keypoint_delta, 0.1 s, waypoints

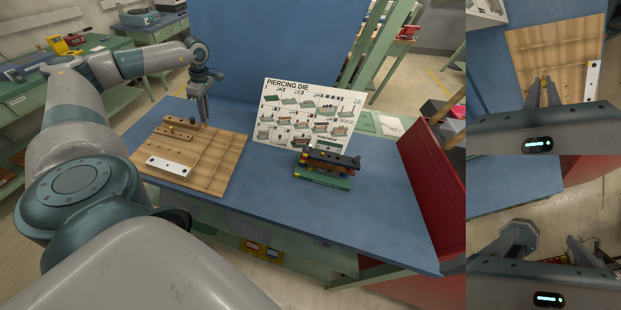R 468 405 17, 0 100 0, 74 0 -67, 128. L -119 464 625, 0 100 0, -34 0 -94, 16. Base. Head 42 48. Camera 638, 0 75 66, 100 0 0

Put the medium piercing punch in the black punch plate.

R501500499499500500499501500 L552498483506500514495500485 B500500500
